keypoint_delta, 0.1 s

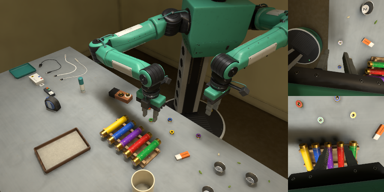R 32 668 650, 0 100 0, 80 0 -59, 40. L 282 623 647, 0 100 1, -76 1 -65, 36. Camera 793, 1 65 76, 100 -1 0

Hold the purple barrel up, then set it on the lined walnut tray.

R466521501502500504495501495 L484546501505500493495500503
